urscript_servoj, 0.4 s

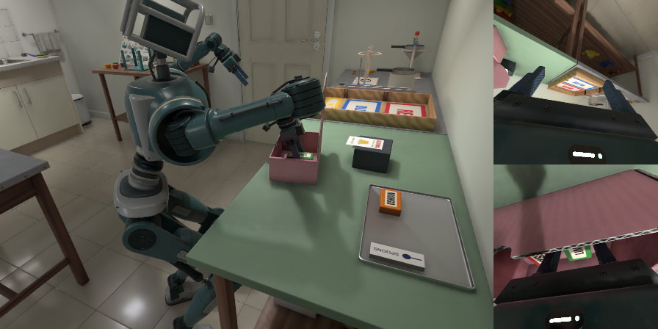R joints 109 25 -112 112 83 -82 120, 445 -105 824, 30 -21 -93, 56 83 -1, 59. L joints -10 88 46 128 97 -83 22, 390 338 1011, 59 -19 -79, 31 95 1, 110. Torso joints 248. Base. Camera 0 -946 1312, 25 84 -48, 95 -31 -5
servoj([1.9049, 0.4335, -1.9539, 1.9595, 1.4428, -1.4271, 2.0994]) # right
rq_move(119) # right
servoj([-0.1803, 1.5399, 0.8016, 2.2329, 1.6913, -1.4563, 0.3773]) # left
rq_move(0) # left
set_torso([0.248])
set_base([0.000, 0.000, 0.0000])

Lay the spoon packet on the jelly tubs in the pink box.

servoj([1.9362, 0.4414, -1.9217, 1.9569, 1.4855, -1.4579, 2.0754]) # right
set_base([0.000, 0.000, -0.0001])
